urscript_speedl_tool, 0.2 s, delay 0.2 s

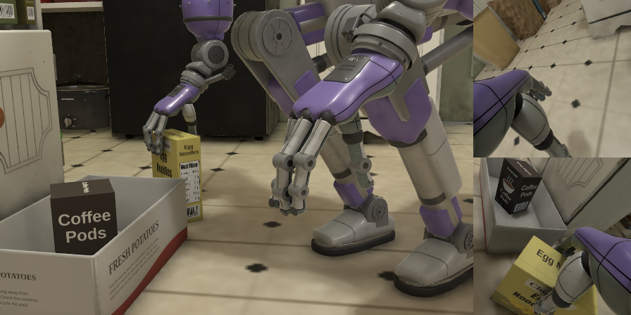R -140 249 1213, 0 100 0, -82 0 -57, 75, tips 15 4 126, 21 93 126, 4 96 125, -13 97 122. L 88 159 548, 0 100 0, 82 0 57, 96, tips 15 12 123, 21 -106 124, 4 -106 125, -13 -107 122. Camera 413, 0 22 97, 100 2 0

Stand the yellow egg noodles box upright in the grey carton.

speedl(in_tool([0.002, -0.001, 0.002, 0.00, 0.00, 0.00]), a=5) # right
rq_move(100) # right
set_thumb([0.000, 0.042, -0.003]) # right
set_index([0.000, -0.050, 0.003]) # right
set_middle([0.000, -0.042, 0.001]) # right
set_ring([0.000, -0.046, 0.000]) # right
speedl(in_tool([0.000, 0.000, 0.000, 0.00, 0.00, 0.00]), a=5) # left
rq_move(0) # left
set_thumb([0.000, 0.000, 0.000]) # left
set_index([0.000, 0.000, 0.000]) # left
set_middle([0.000, 0.000, 0.000]) # left
set_ring([0.000, 0.000, 0.000]) # left
